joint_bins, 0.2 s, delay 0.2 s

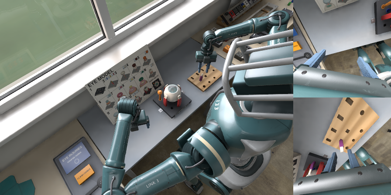R joints 110 58 -120 112 -69 73 90, 382 -236 110, -19 19 -96, -70 -72 0, 34. L joints 114 81 -98 130 -77 99 22, 319 316 213, 0 0 -100, -48 -88 0, 100. Torso joints 345. Base. Camera 15 417 970, 45 -27 -85, -63 -77 -9

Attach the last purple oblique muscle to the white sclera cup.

120 126 126 126 122 120 127 78 128 128 128 128 128 128 128 232 128 128 128 128
